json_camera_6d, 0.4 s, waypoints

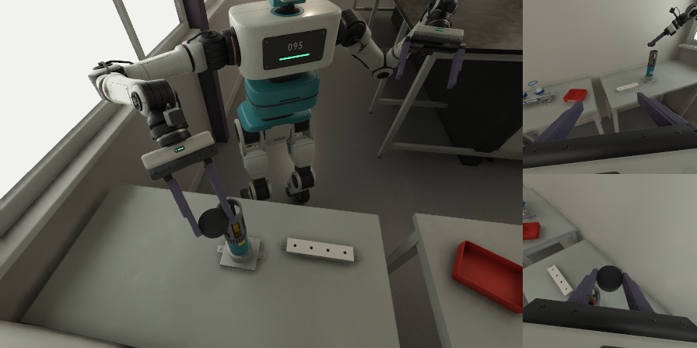R -95 94 463, 40 91 10, -86 41 -30, 57. L 481 -281 687, -33 92 -19, -93 -28 25, 128. Base. Camera 1487, -4 -63 -78
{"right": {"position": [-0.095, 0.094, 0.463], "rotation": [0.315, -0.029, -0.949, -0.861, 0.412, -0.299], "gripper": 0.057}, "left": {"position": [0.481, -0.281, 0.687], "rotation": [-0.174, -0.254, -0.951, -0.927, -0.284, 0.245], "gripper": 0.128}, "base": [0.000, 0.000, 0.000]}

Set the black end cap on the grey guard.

{"right": {"position": [-0.082, 0.068, 0.489], "rotation": [0.294, -0.015, -0.956, -0.876, 0.395, -0.276], "gripper": 0.047}, "left": {"position": [0.481, -0.281, 0.687], "rotation": [-0.174, -0.254, -0.951, -0.927, -0.284, 0.246], "gripper": 0.128}, "base": [0.000, 0.000, 0.000]}
